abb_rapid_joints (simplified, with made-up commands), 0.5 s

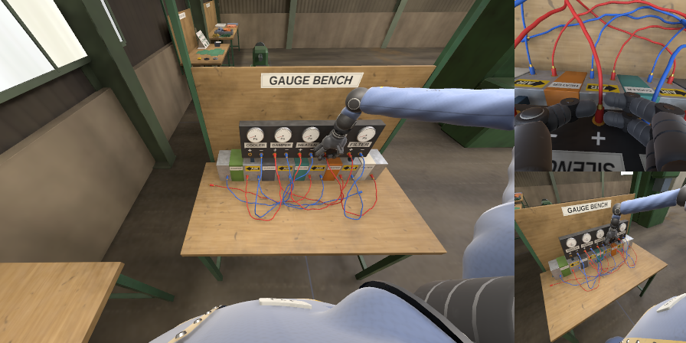R joints 98 61 -112 100 -67 -7 45, 781 -490 232, 19 -2 -98, 13 99 0, 9, tips 0 -17 158, 15 14 158, -15 16 159. Torso joints 918. Base. Camera 135 -21 883, 67 -9 -73, -14 -99 0
MoveAbsJ [97.8,61.1,-111.7,100.3,-67.1,-6.8,45.4], v10, fine, tool0;
g_MoveTo 9.4;
Set_thumb [0.0,-16.9,158.3];
Set_index [15.2,14.3,158.5];
Set_middle [-15.2,15.9,159.0];
Set_torso [918.1];
Set_base [0.0,0.0,0.0];

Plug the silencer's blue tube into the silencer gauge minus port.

MoveAbsJ [98.3,61.4,-111.4,100.7,-67.9,-6.6,45.6], v20, fine, tool0;
g_MoveTo 23.3;
Set_thumb [0.0,-24.0,158.7];
Set_index [15.2,22.5,159.9];
Set_middle [-15.2,21.8,160.1];
